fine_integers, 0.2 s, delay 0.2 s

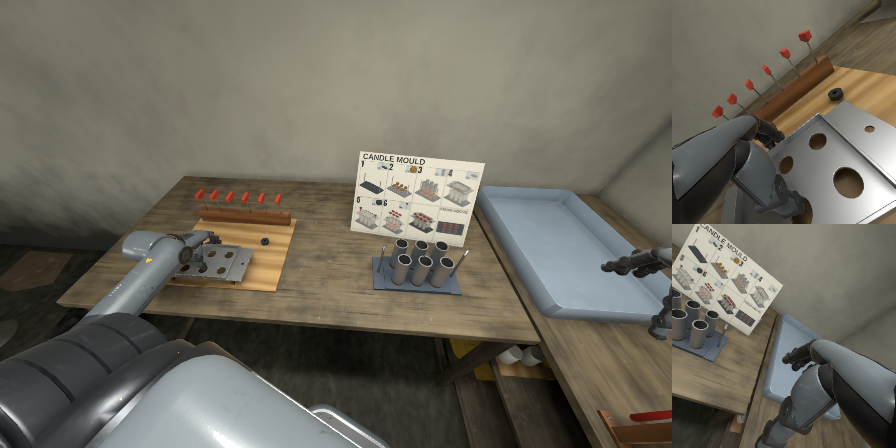R 515 -328 298, 0 -1 -100, 99 15 -1, 96, tips 17 -13 122, 29 106 123, 6 107 125, -18 107 121. L 340 620 51, 8 3 -100, -92 -38 -9, 73, tips 16 -3 124, 28 -92 125, 6 -92 124, -13 -41 61. Base. Head 27 45. Camera 123 38 647, 63 32 -70, 46 -89 0
51490,-32756,29766,20474,23776,-191,9600,1694,-1275,12193,2906,10600,12348,560,10705,12460,-1798,10688,12105,34034,61963,5134,-25507,17036,-766,7261,1645,-286,12398,2768,-9192,12505,560,-9200,12432,-1325,-4054,6109,0,0,0,4726,7787

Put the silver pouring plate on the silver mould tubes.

51471,-32856,29745,20476,23778,-175,9600,1682,-1267,12195,2905,10593,12350,560,10697,12462,-1797,10676,12109,36874,56800,10279,-25507,17046,-741,5817,1767,-2632,12284,2681,-8128,12520,560,-7996,12312,-1328,-4157,5699,0,13,-3,4721,7787
